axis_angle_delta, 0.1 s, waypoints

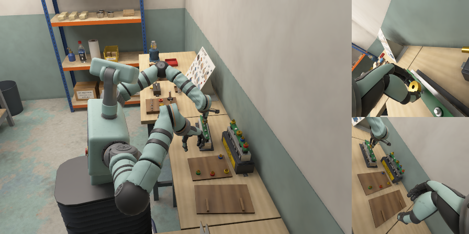R 348 -273 335, 0 0 -100, 98 17 0, 42, tips 13 12 105, 18 66 105, 3 67 105. L 580 176 118, 0 0 -100, -41 -91 0, 22, tips 13 -22 104, 18 -57 105, 3 -56 105. Base. Camera 76 -1029 1002, 22 80 -55, 96 -27 -1

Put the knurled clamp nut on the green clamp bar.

right position: 0.0 0.0 0.0; rotation: -0.90 -0.42 0.07 0.1; gripper: 4.2; thumb: 0.0 -0.1 0.0; index: 0.0 0.0 0.0; middle: 0.1 0.0 0.0
left position: -0.1 0.0 -0.4; rotation: -0.09 0.45 -0.89 0.3; gripper: 0.8; thumb: 0.1 -1.0 -0.2; index: -0.1 0.7 -0.2; middle: 0.0 0.3 -0.1
base: 0.0 0.0 0.0
